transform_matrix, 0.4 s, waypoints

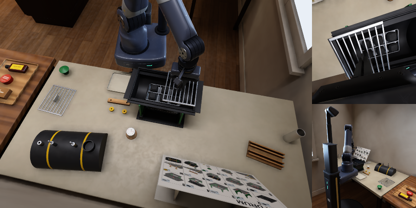R 372 244 968, 0 0 -100, -17 -99 0, 3. Base. Camera 821 132 1630, -47 0 -88, -3 100 1
matrix: 0.985 -0.170 -0.004 0.372 -0.170 -0.985 -0.001 0.244 -0.004 0.002 -1.000 0.968; gripper: 0.003
base: 0.000 0.000 0.000

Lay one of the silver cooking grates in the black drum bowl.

matrix: 0.984 -0.179 -0.005 0.369 -0.179 -0.984 -0.002 0.242 -0.004 0.003 -1.000 0.945; gripper: 0.000
